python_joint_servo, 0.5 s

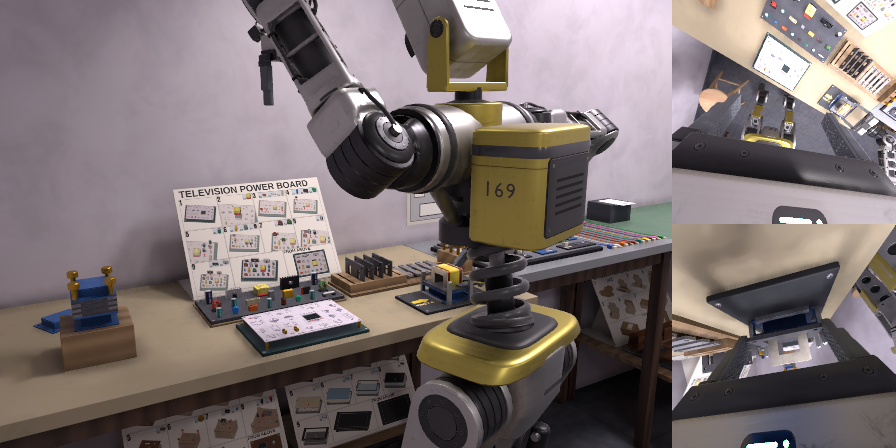R joints 82 95 -131 90 -21 52 -126, 277 -409 51, 25 71 -66, -95 33 0, 96. L joints 142 1 -120 60 -34 98 -132, 441 10 492, 0 0 -100, 0 -100 0, 110. Torso joints 464. Base. Camera -434 782 489, 68 -70 -22, -72 -70 -2
right.servo_j([1.435, 1.655, -2.287, 1.575, -0.374, 0.907, -2.199])
right.gripper.move(0.096)
left.servo_j([2.472, 0.026, -2.098, 1.047, -0.585, 1.708, -2.306])
left.gripper.move(0.110)
torso.move(0.464)
base.move(0.000, 0.000, 0.000)

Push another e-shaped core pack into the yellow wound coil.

right.servo_j([1.432, 1.652, -2.281, 1.596, -0.380, 0.887, -2.186])
right.gripper.move(0.110)
